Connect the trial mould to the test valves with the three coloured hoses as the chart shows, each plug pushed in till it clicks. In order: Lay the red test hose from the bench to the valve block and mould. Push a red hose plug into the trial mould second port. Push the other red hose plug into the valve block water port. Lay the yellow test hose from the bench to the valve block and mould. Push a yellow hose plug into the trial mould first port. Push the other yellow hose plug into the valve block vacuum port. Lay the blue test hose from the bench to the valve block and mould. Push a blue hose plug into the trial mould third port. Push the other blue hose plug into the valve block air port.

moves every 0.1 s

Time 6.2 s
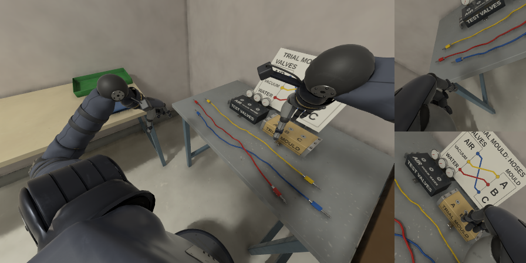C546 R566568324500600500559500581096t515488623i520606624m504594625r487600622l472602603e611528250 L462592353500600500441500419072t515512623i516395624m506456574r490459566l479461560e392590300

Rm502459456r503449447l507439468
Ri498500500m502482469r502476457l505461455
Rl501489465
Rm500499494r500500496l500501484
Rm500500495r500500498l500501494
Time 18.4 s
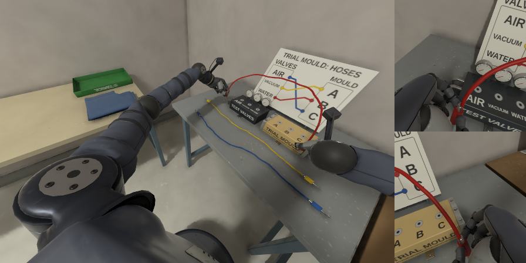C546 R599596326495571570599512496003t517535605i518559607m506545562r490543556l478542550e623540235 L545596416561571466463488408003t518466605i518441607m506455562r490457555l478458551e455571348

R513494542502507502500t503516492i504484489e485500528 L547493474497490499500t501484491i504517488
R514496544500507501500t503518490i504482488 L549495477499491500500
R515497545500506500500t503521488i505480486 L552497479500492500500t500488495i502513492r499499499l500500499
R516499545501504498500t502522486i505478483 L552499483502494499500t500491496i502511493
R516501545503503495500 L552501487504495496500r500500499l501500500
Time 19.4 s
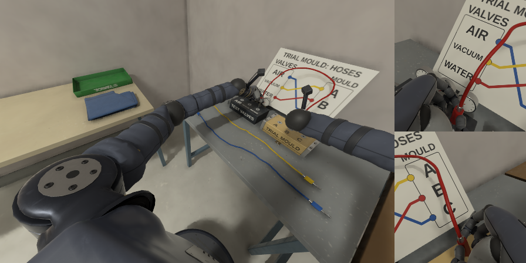C546 R614597365513562577598503482002t518536605i519559607m506545562r490543556l478542550e607547259 L589596402577562484481497402002t517465605i519441607m506455562r490457555l478458550e478574344

Rt500514492i503484489m500500499r500501498l500500499 Lt501486493i503515490m500500499
Rt500510495i502487492m500501498 Lt500491496i502512493
Rt500508497i502489494m500500499r500501499 Li502511493
Rm500500501l501500501 Lm500500501
hold
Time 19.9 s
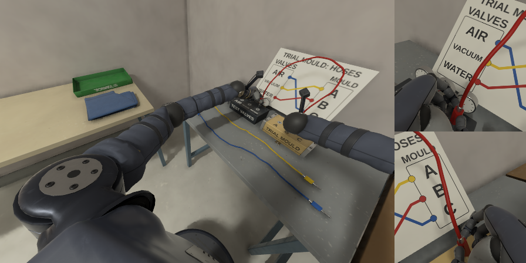C546 R615598365514560579598500482003t518535606i519559607m506546561r490544555l478542550e607547260 L589597402578560485481500402003t517466606i518441607m506455561r490457555l478458550e478575344

Rr500499501
hold
hold
hold
hold
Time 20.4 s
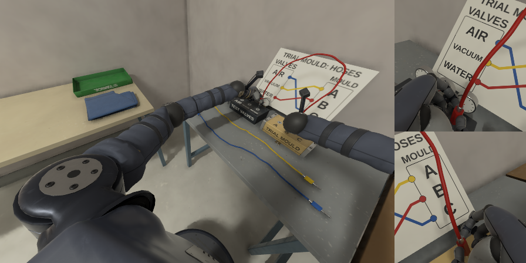C546 R615598365514560579598500482003t518535606i520559607m506546562r490543556l478542550e607547260 L589597402578560485481500402003t517466606i518441607m506455562r490457555l478458550e477575344

hold
R501502498 L499503501
R501504496 L498506501
R500505497 L499507500
R500505499 L500505500
R500505500 L500505499
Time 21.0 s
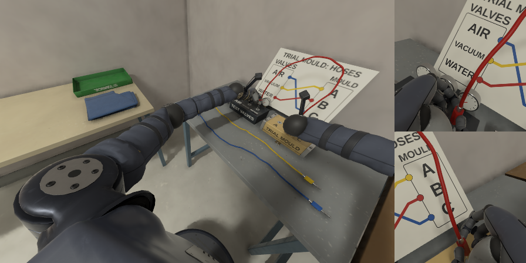C546 R615599364514560579598500482003t518535606i520559607m506546562r490543556l478542550e608548259 L589600402578560485481500402003t517466606i518441607m506455562r490457555l478458550e477576344

R499505500 L500505499501499500500
R499505500499500499500 L500505499502499500500
R499506500499500498500 L500506498503500500500
R499506500499500498500 L500506498504500500500
R499505500499500498500 L500506498505500500500
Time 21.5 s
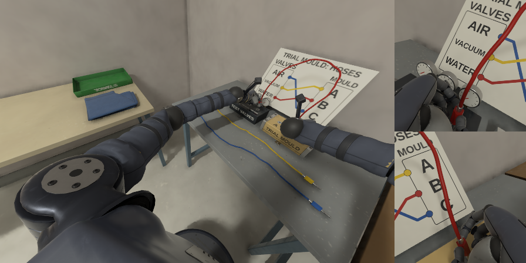C546 R615603364516561578598498482003t518534606i520559607m506546562r490543556l478542550e607550260 L589603402579561488482504402003t517466606i518441607m506455562r490457555l478458550e477578343

R499504500 Lt501489495i503512492
R500503500t501511495i501489493 Lt501486493i503515490
Rt501514493i502486491 Lt501484492i501517489
Rt501517491i502484489 Lt501481490i498517488
R499503500500500500500t502519489i504482488 Lt502479488i502520485
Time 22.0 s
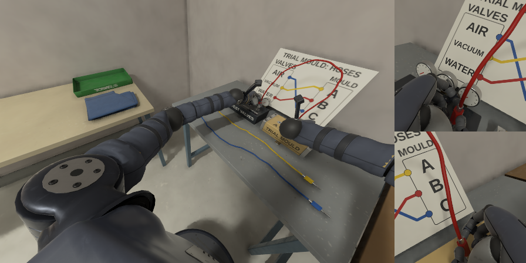C546 R615603364516561578598497482003t518535606i518559607m506546562r490543556l478542550e606550261 L589603402579561490482507402002t517466605i520442607m506455562r490457555l478458550e476579343

R499502500t502520488i504481486 L499503501t503478487i504521484
Rt502522486i504479484 Lt504477486i505522482
Rt503523485i505478483
hold
hold
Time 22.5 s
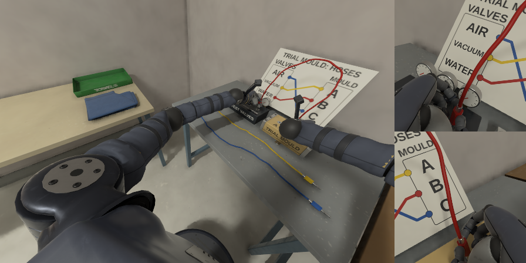C546 R615603364517561578598496482002t518535605i518559607m506546562r490543556l478542550e606550261 L589603402579561490482507402002t517465605i518442607m506455562r490457555l478458550e476579343

hold
hold
hold
hold
hold
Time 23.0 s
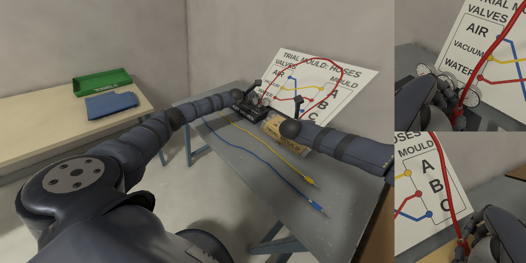C546 R615603364517560578598496482002t518535605i518559607m506546562r490543556l478542550e606550261 L589603402579561490482507402002t517465605i518442607m506455562r490457555l478458550e476579343

hold
hold
hold
R500510500 L500513500
R500517501t502518490i504482488 L500520500t503482490i504518487
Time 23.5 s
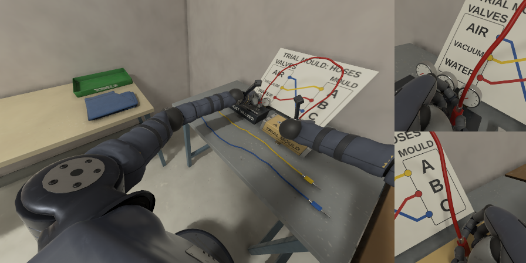C546 R615603364517560578598496482002t519536605i518559607m506546562r490543556l478542550e606551261 L589604402579560490482507402002t518465605i518442607m506455562r490457555l478458550e477579343

R500517500t500506497i501493497 L500519500t500494497i501507496
R500514500t498499501i500501500 L500513501t499501500i500499500
R500509501t497497501i500502500 L500508501t499503501i500499500
R500501501t498496501i500503500 L500503501t499504501i500498500
R500495500t499496500i500504500 L499497500t499505502i499497500
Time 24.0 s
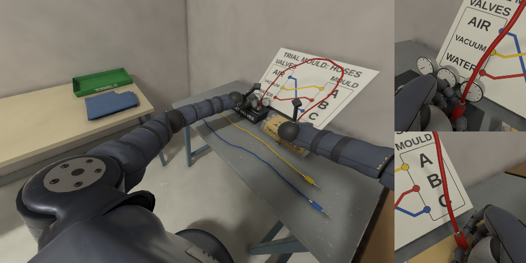C546 R615606364516561578598496482006t518533605i518562607m506546562r490543556l478542550e606552261 L589607401578561490482507402006t517468606i518439607m506455562r490457555l478458550e477581342

R500495499500500500500t499496500i499503500 L499495499500500500500t499505500i499495500m500501505r500502504l501502503
R500492500496500501500m500499503r500499502l500499501 L500490499501500503500t500503500m500501506r500501503l501502505
R500488500493500501500t499504501i500496500m500498512r500497510l501497509 L500485500501500507500t501495500i501504500m500501511r500503510l500503509
R500485500492501501500t500504501 L500483501501500508500t501496500i501505500m500501508l500501507
R500487499492501501500i500496501 L499485501502500508500t500496500r500501506
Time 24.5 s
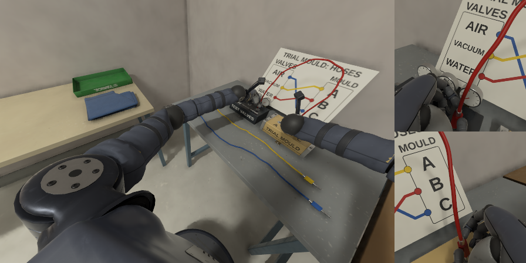C546 R615601364516567572598496482005t517532606i518562607m506543572r490540564l479539557e606548261 L589602402573567491481506402006t517469606i518439608m506456573r490460564l478461559e478576344

R499492499495500501500t500502500i500496500 L499491500501499505500t500497500i500505500e502488503
Rt500502500i500495500r500500501
Rt500502500i501495500 L500499500t500498500i500505500
Rt500499500i500499500 L500500500t500497500i501505500
R500501500t501508495i502492495m500500499r500500499l500500499 L500500500i501505500
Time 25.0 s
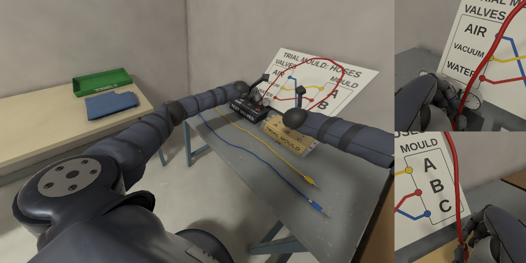C546 R615599363516570569598496482002t517534607i519557608m506543574r490540566l479539559e605546262 L588599402570570492482506402000t517465606i519445608m506457574r490460566l479461560e478573344

Rt503518488i504484488m500500497r500500497l500500497 L500501500t500497500i501505500
R500502500t504526482i506477482 L500503500t500502500i501505499
R501502500t503520487i504483488m500500497r500500497 L501507500t501495497i501505497l500500499
R501504499t502519488i504483489m500500497r500500497l501501498 L501513500t501485491i502514490m500500497r500500497l500500498
R502507500t502521486i504481487m500500497l501501498 L502519500t503476484i504520483l501500497
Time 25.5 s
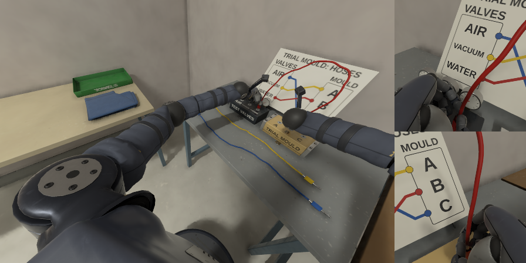C546 R615600364516570570598496482000t519541604i520551605m506544570r490540562l479540556e605547262 L589600402571570492482507402000t518465606i520447608m506457574r490460565l478461559e479574344

R503513501t503522484i505480485m500500497r500500497l501501498 L502525502t503473482i505523480m500500497r500500497
R504518502499500501500t503523483i505479484m500500497r500500497l500500498 L501529503i505523482m500500497r500500497l501499497
R504524502m500500497l500500498 L501530504t503475485m500500497r500500497
R504530502m500500497r500501497l500500498 L502524504499500502500m500500497r500500497l500500498
R504534501l500501498 L501523504i505523484m500500497r500500497l500500498
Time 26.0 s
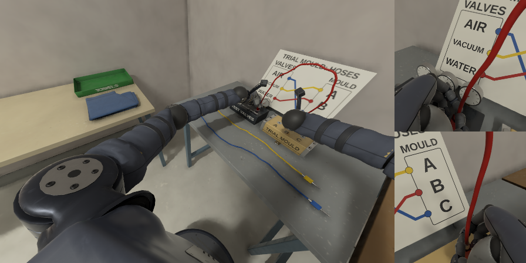C545 R616600366516569571598496482000t519541605i520550606m506544565r490540559l479540553e606549264 L591604403572569492482508402000t518463604i519447606m506456569r490460561l479460555e482576345

R504537502m500501498 L502524504m500500497l500500498
R504538502r500501499l500501499 Lm500500497r500499497l500499498
Rm500501499r500502499 Lm500500497l500499498
Lm500499498
Lm500499498r499499499l500499499
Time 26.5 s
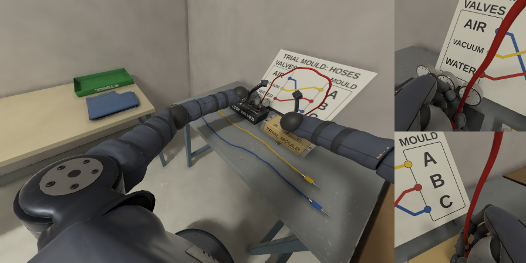C546 R616604366515570570598496482000t520541605i520550606m506545563r490542556l478542551e605551265 L591604403572569492481508402000t518463603i520447606m507456564r490459557l479459552e483576344

Rt502524482i505479483 Lm500499499l500499499
R504519499 L500525504r499499499
R504522500t502525482 L501527503r500498499
R505524501 L501529503
R505525502 L502530503
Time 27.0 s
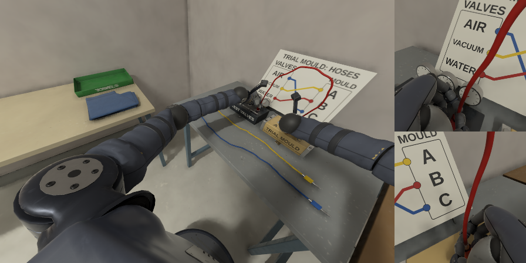C545 R617606367516569570598496482000t520540605i520549606m506545563r490543556l478542551e605552266 L591604404572569492482509402000t518463603i520447605m507455563r490457556l478458551e483576345

R505526502 L502531503
R505526502498500501500 Lt503476486
Li505523485
hold
hold
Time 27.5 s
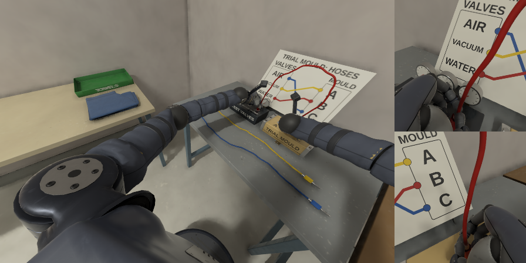C545 R617606367516569570598496482000t520540605i520549606m506545563r490543556l478542551e605552266 L591604404572569492481509402000t519463603i520447605m507455563r490457556l478458551e483577345

hold
R504519501 L501522503
R504513500t501519488i504485489m500500502r499500501l500500501 L500515503t502482492i503517491m500500502r500501502l500501501
R503508500t498505497i500500498m500497504r500498506l500499503 L500509502t500494499i500503499m500500506r500502506l501501502
R502503499t497493502i498512501m500499509r500498505l500499505 L500504501t499505503i498492502m500501510r500502505l501502507
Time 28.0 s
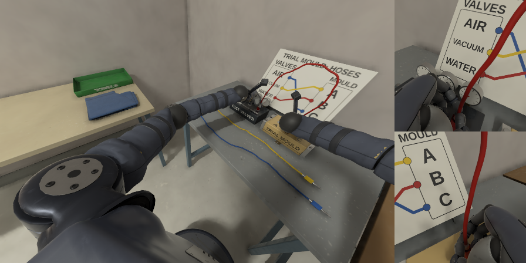C546 R616605366515571569598496482000t520540605i520550606m507544565r490542558l478541552e604551264 L590603402571570492482507402000t518463604i519447606m507455565r490458558l478459552e481576344

R502501499t497490502i498514502m500500506r500498508l500499504 L500502501t499506504i498489502m500501509r500502507l500502505
R502500498i498513502m500500504 L500501501t499507504i498489503r500501505l500501503
R499497495t498492501i499505501m500500502r500500504l500500502 L496496500t499505501i499495501r500500504l500500502
R497492491m500500502 L490492500t500501499r500500502
R494487484t500499500i500499500m500501503 L481488501i500501500e479494506
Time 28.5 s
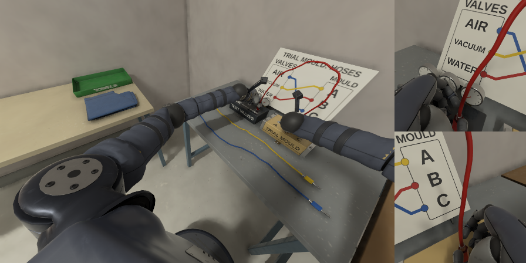C546 R615604364515571569598497482009t517530607i518564608m507543572r490540566l478540557e605548262 L588603402570571492482506402010t517471607i517436608m507456574r490460565l478460558e477575344

R492485477499500500500t500496500i500504500l501500501 L475485502501500501500t500504500i500496500l500500501
R491482470494498499500t500497500l501499502 L468481504503502505500t500504500
R491481466488496498500 L463481506506505510500
R492483468485495497500 L464483508508506513500
R493487472483494497500 L468488509508506515500l501501501
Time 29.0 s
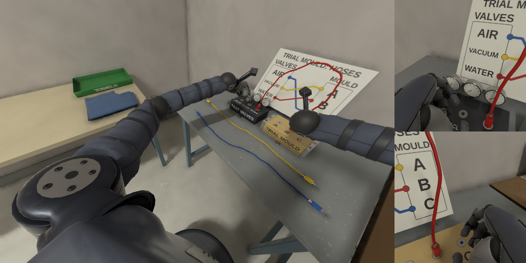C546 R610595347514579559599491487015t517526607i518568608m507544574r490540566l479539559e612538253 L570593405561579495476512404015t517474606i517432608m507456574r490460566l478460559e463569348

R495492475482494497500e501478491 L472492511509506515500
R497494478482494497500e499481494 L475494511509506515500
R497495480482494497500 L477496511509506515500
R497497481482495497500 L478496512509506515500
R498499482483495497500 L479499513509505515500e497487502
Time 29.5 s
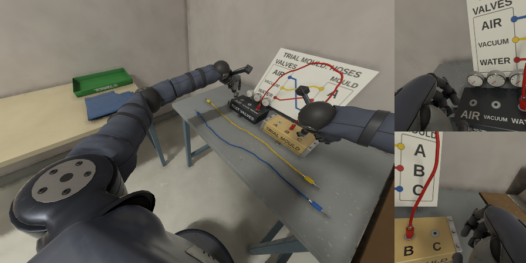C546 R608592335514593535599485501015t517526607i518568608m507544574r490540566l479539559e612529250 L557590411539592503462519409015t517474606i517432608m507456574r490460566l479461560e458562349

R499500483483494497500 L480501514508505515500
R500501484483494497500 L481502514508506515500
R499502485483494497500 L482503513509506515500
R500504485483494497500 L482504513509506514500
R500505486483495497500 L483505514509506514500
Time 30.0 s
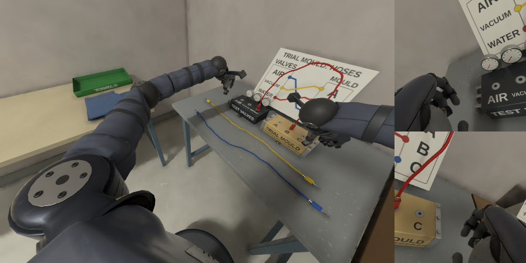C546 R608593324518598504597482519015t517526607i518568608m507544574r490540566l479539559e610525250 L544592419511598517446520418015t517474606i517432608m507456574r490460566l479461560e457558350

R500506486483495497500 L484507515509505515500
R501507487483494497500 L485508515509505515500
R502510487483494497500 L484510515509506515500
R501511488483494497500 L484511515509506515500
R500512488483494497500 L485513516509506515500
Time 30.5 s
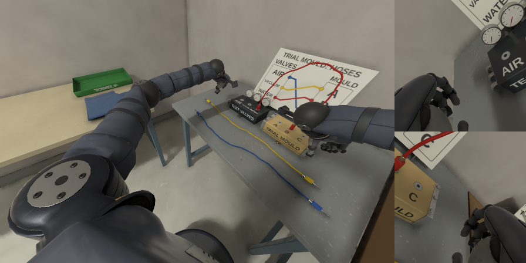C546 R608597316524594475593485534015t517526607i518568608m507544574r490540566l479539559e608525253 L534596428487593533433516428015t517474606i517432608m507456574r490460566l479461560e458557350

R501514488483495496500 L486515516509506515500
R502517489483495496500 L486518515509506514500e502502500
R502519489483494497500 L486520515510506514500
R502522489483494497500 L485522516510506515500
R501525489483494497500 L486526515509505514500
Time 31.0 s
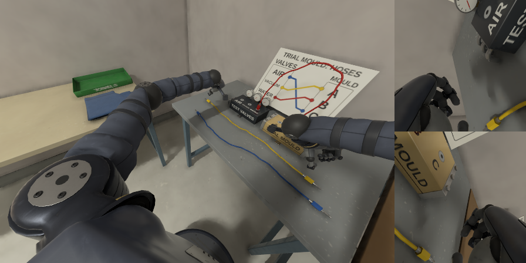C546 R610605309534580450588493548015t517526607i518568608m507544574r490540566l479539559e604529258 L526605438467579551422508438015t517474606i517432608m507456574r490460566l479461560e460559350

R501526490486495497500 L489526512507504512500
R501524492489496498500 L491524509506504510500
R500520494492498499500 L493519506505503507500
R499516496495498499500 L495516503503502504500
R500508498498499499500 L497509501501501502500
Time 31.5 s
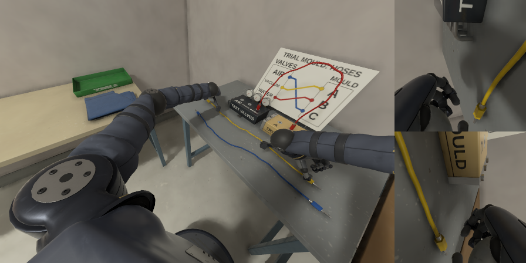C546 R610616305539568438585500553015t517526607i518568608m507544574r490540566l479539559e602537263 L521616442459568561417501444015t517474606i517432608m507456574r490460566l479461560e462565349

R500503499 L499503500
R500500500500500500500
hold
R500501500 L500500500
R500505500 L500505500
R499510499e503511500 L500510500
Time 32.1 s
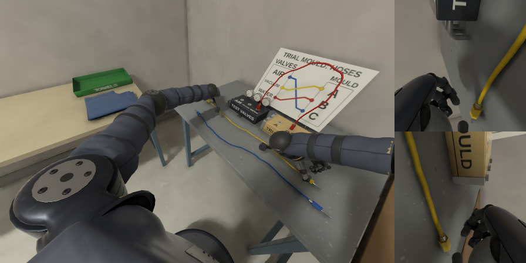C546 R610618305540567437584500554015t517526607i518568608m507544574r490540566l479539559e601538264 L521618443459567561417500444015t517474606i517432608m507456574r490460566l479461560e463566349

R499513499e505517499 L500513500
R500514499e503515500 L500513500501501500500
R500512500e500509501 L500512500
R500509500e500508501 L500509500500500500500
R500506500e500504500 L500506500
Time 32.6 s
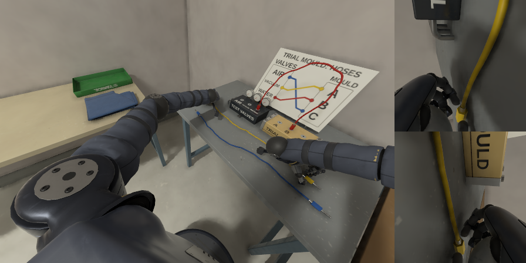C546 R610624305540567438584500554015t517526607i518568608m507544574r490540566l479539559e602545264 L520624443459567562417500445015t517474606i517432608m507456574r490460566l479461560e464569348

R500504500t500504500i500496500e499502501 L501504500t500496500i500505500
R500503500t501505500i500495500 L500503500t500495500
R500504499 L500504500i500505500
Ri500495500 Li501505500
Ri501495500 Li501506500
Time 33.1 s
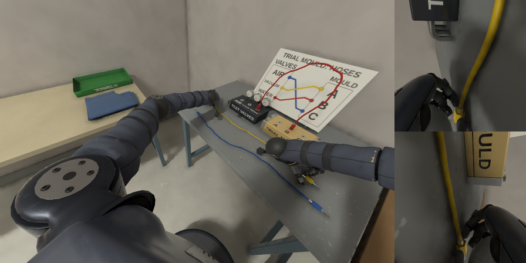C546 R610625305541567438584499554009t517530606i518564608m507544574r490540566l479539559e602545265 L521625443459567562417501445008t517469606i518436608m507456574r490460566l479461560e465570348

Rt501502500 Lt501499500
Rt501502500i501495500 Lt501497500i501506500
Rt501503500 Lt500501500i500501499
Rt501499500i500499500 Lt501491495i502510494m500500498r500500498l500499498
Rt502509496i502491496m500500498r500500498l500500499 Lt502481489i504518487m500500497r500500497l500500497
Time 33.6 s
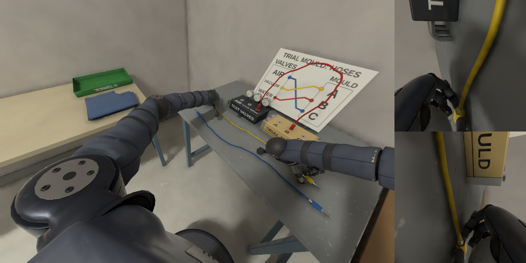C546 R610625305541567438584499554006t517532606i518561607m507544574r490540566l479539559e602545265 L521625443459567562417501445004t517468606i518440607m507456573r490460565l479461559e465570348

Rt503518490i504483489m500500497r500500497l500500497 Lt504475484i506523483m500500497l501500497
R499504500t504525485i505477484m500500497 Lt503477486i505523484m500500497r500500497l501500497
Rt504523486i505478485m500500497r500500497 Lt503477486i505523484m500500497r500500497
Rt503523486i505477485m500500497r500500497l501501498 Lm500500497r500500497l500500498
R499503500m500500497l501501498 L499502500m500500497r500500497l500500498
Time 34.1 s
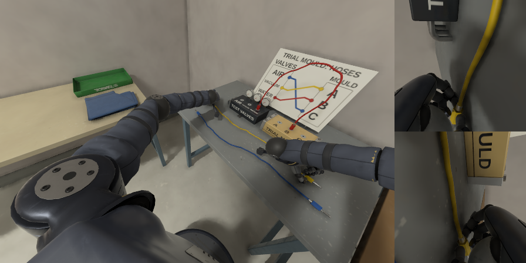C546 R610625305540567438584499554002t518536605i518560607m507544569r490540561l479540556e602545265 L521625443459567562417501445001t518464605i519441607m507456568r490460561l479461555e465570348

R499499500m500500497r500500497l501501498 L499499501
R500494500500499501500i505477484m500500497l500500498 L499494501499500500500i505524483m500500497r500499497l500499498
R500487500504499503500i505477483m500500497r500501497l500500498 L499487501496500498500
R500483499508500505500t502518489i504480486m500500497l500500498 L500482500492500495500t501482489i504521486m500500497l500499498
R500484499512501508500t501514492i503483489m500500497r500501497l500501498 L500483499488500492500t500486492i503517489m500500497r500499498l500499498
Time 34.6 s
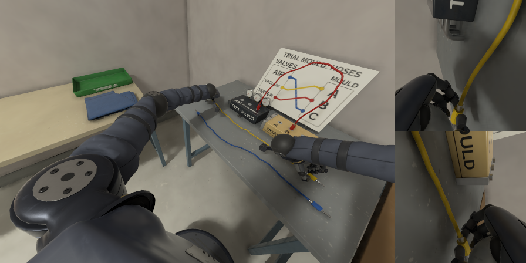C546 R610620305537574444584500555001t518536605i519560608m507544565r490541558l479541552e605541261 L521620443463574556417500445001t519464605i519441608m507456564r491459557l479460552e463567348

R500488500514500510500t500509495i502487493m500500497l500501498 L500487499485500490500t500491495i503513492
R500489501515500511500t501508495i502488493m500501498r499501498 L500489500485500489500t500492496i502512493m500499498l500499499
R499489502516500511500l500501499 L501489499485500489500m500498499r499499499
R498489502516500510500 L501489498484500490500
R499490502515500510500i501489494r500502500 L502489497484500490500
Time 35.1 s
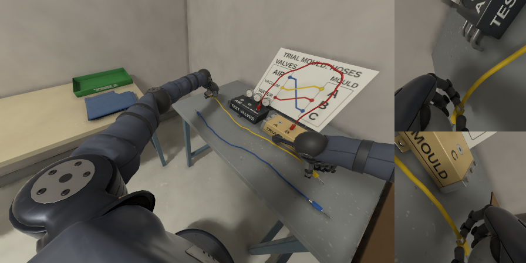C546 R609616306523591466584500555003t518535605i520559607m507545562r490542556l478542551e616535247 L521616442477591534417500445003t518466606i520441608m507455562r490458556l478458550e467563349

R500491503513500509500 L503491498487500491500t501489494i501513492m500500501r500499500
R500493503511500508500 L503492499489500492500
R499493504511501508500 L502495498492500494500r500499500e541487492
R499492505513500509500 L502498496495500497500e529489493
R500492505514500509500 Lt501490495i500512493e511495497
